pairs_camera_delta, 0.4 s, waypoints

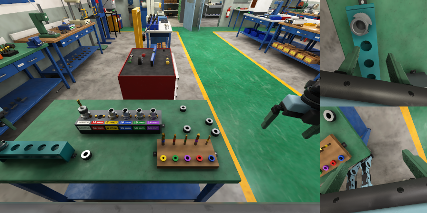R 424 78 425, 0 74 68, 94 23 -24, 110. L -664 114 532, 0 74 68, 33 -64 70, 54. Base. Head 0 42. Camera 600, 0 -74 -67

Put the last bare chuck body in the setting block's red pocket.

R: position x=+0 y=+0 z=+0 | L: position x=-51 y=+16 z=-14 rotation rx=+0.0 ry=-4.8 rz=-4.2 | base forward=+0 left=+0 turn_left=+0.0
